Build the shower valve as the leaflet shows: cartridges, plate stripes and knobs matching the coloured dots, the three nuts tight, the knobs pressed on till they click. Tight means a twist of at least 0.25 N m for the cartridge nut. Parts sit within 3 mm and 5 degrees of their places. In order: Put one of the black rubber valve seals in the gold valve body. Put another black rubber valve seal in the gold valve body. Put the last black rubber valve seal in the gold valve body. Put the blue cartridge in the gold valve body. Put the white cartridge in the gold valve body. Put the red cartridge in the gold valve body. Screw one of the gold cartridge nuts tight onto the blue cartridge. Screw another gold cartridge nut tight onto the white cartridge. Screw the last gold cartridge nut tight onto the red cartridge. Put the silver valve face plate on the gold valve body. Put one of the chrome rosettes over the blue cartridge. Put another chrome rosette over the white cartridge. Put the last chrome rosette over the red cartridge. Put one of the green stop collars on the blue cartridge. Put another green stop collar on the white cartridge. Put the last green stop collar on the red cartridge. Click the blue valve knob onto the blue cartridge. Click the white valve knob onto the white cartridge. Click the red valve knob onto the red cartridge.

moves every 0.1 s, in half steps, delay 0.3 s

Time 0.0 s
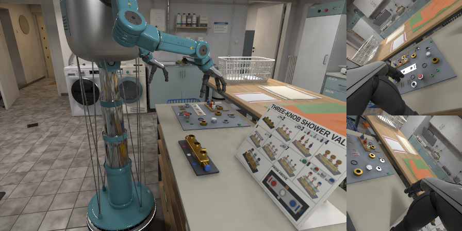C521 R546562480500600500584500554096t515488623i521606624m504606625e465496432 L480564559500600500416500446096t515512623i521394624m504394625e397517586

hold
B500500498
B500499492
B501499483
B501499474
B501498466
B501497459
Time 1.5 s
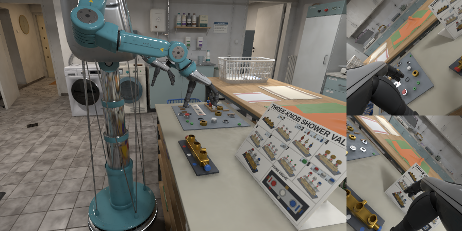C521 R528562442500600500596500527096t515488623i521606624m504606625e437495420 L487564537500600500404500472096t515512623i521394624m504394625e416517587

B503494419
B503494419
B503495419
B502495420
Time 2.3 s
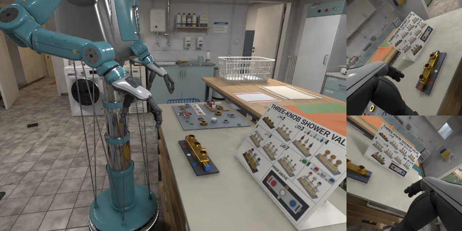C521 R473562394500600500597500476096t515488623i521606624m504606625e386495419 L485564497500600500403500523096t515512623i521394624m504394625e445517576

B502496439
B501496445
B501497452
B502498460
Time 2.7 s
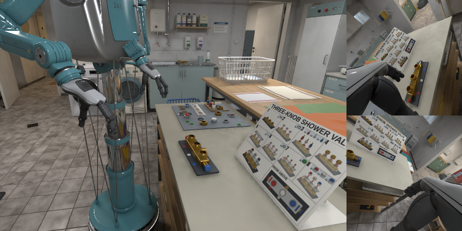C521 R445562383500600500590500456096t515488623i521606624m504606625e364495426 L478564481500600500410500543096t515512623i521394624m504394625e456517567

B502498467
B501498475
B500499483
B500499492
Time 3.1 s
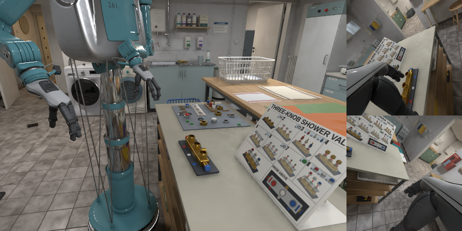C521 R425562380500600500583500444096t515488623i521606624m504606625e350495434 L471563472500600500417500556096t515512623i521394624m504394625e462517560

hold
hold
hold
hold
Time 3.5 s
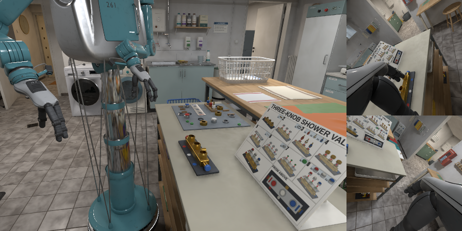C521 R418562380500600500581500441096t515488623i521606624m504606625e345495438 L469563470500600500419500559096t515512623i521394624m504394625e464517557

hold
E503499
E518496
E545491
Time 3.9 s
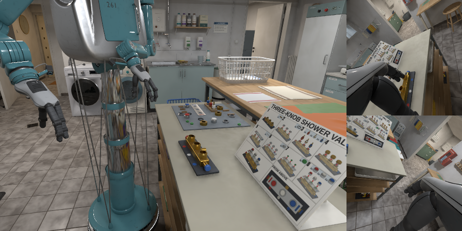C521 R419562379500600500581500441096t515488623i521606624m504606625e345496438 L469564470500600500419500559096t515512623i521394624m504394625e464517557

E578485
E609479
E632474
E644471
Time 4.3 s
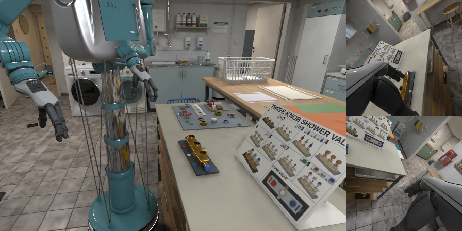C521 R419562379500600500581500441096t515488623i521606624m504606625e345496438 L469564470500600500419500559096t515512623i521394624m504394625e464517557

E644471
E632473
E609478
E577485
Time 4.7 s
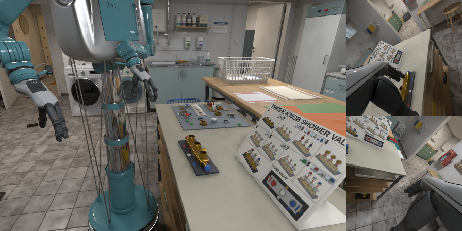C521 R419562379500600500581500441096t515488623i521606624m504606625e345496438 L469564470500600500419500559096t515512623i521394624m504394625e464517557

hold
hold
hold
hold
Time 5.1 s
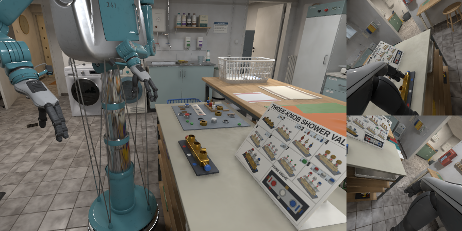C521 R418562379500600500581500441096t515488623i521606624m504606625e345496438 L469564470500600500419500559096t515512623i521394624m504394625e464517557

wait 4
Li499500500m500513500
Li496500500m500539491
Li495500500m501556468
Li496500500m502544454
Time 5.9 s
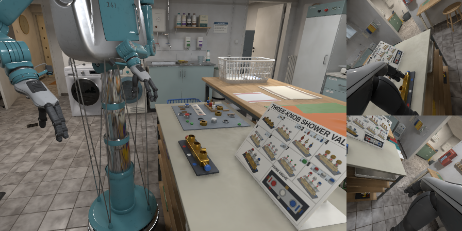C521 R419562379500600500581500441096t515488623i521606624m504606625e345496438 L469564470500600500419500559096t515512623i521394624m504394625e464517557

Lm502521461
hold
hold
hold
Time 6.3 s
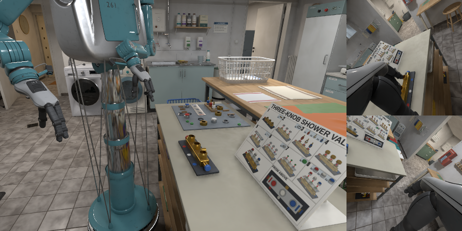C521 R419562379500600500581500441096t515488623i521606624m504606625e345496438 L469564470500600500419500559074t515512623i516395624m505452594e464517557

L502488500t500496501i499509501
L506472501t500490501i499515501
L522452501t500488501i500515496
L543436502500498500500t500489499i500513489
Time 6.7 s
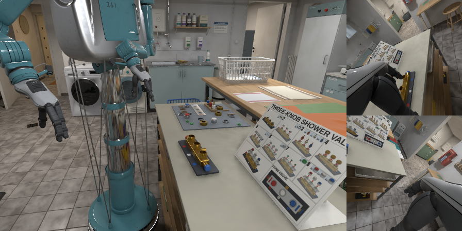C521 R419562379500600500581500441096t515488623i521606624m504606625e345496438 L469564470500600500419500559072t515512623i516395624m506457574e464517557

L567432505t500489494i501512483
L584436507500498500500t500488487i501510488
L596444511500496500500t500489484i501510494e558490498
L601452514502496500500t500490488i501510499
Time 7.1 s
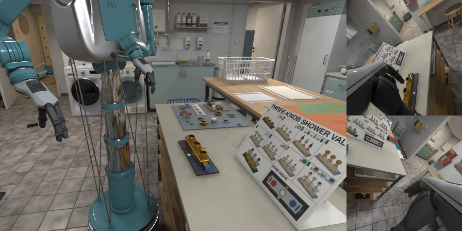C521 R418562379500600500581500441096t515488623i521606624m504606625e345496438 L473554470500600499419500559048t515499624i515415620m506457574e466517557

L603458518502496500500t501489494i501512500
L604462524500496500500t502490498i501505500
L605466530500496500500t502490500i501505500
L604470536500494500500t501493500
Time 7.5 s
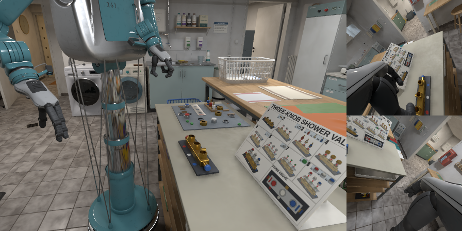C521 R419562379500600500581500441096t515488623i521606624m504606625e345496438 L493542472500600500418500557026t516484608i517429608m506457574e478515557

L601474543500494498500t500494500
L598478549500494498500t500500498i501506497m500500499e548480540
L595480558500494500500t500502500i500501500m500499500e547478548
L590484568500494500500t500499500
